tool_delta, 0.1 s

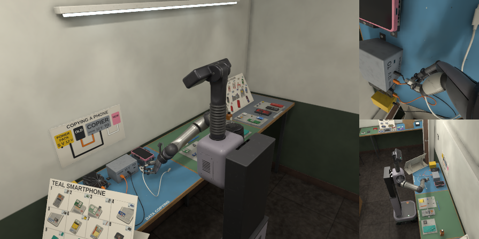R -254 843 1095, -97 4 -24, 4 100 3, 3, tips 11 30 104, 21 43 106, 5 47 105, -8 36 47. Base. Camera 917, -2 44 90, 100 5 0

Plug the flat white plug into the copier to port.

R511518507504502502497t504519492i496489495m500492496r500500500 B500500500
